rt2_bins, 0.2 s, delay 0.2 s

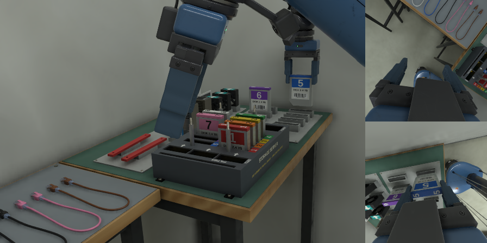R 501 -431 121, 0 0 -100, -100 0 0, 70. L 424 368 237, 31 14 -94, 41 -91 0, 94. Base. Camera 181 714 352, 54 -79 -29, -83 -55 -7

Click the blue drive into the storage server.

0 128 157 147 123 110 128 93 128 128 128 128 128 128 0 128 128 128
